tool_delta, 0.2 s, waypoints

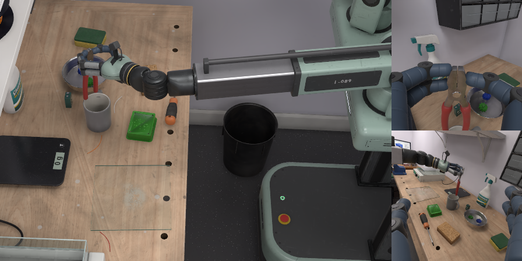R 66 1136 1583, -62 7 -78, -77 -25 59, 126, tips 0 -75 146, 12 74 147, -12 74 147. L -241 1200 1269, -79 14 60, 61 10 79, 16, tips 0 18 129, 12 -13 129, -12 -16 131. Camera 1474, 4 77 64, 100 -5 0

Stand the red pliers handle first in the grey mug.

R500500500 L495493500509512491485t500482490i500511494m500518489
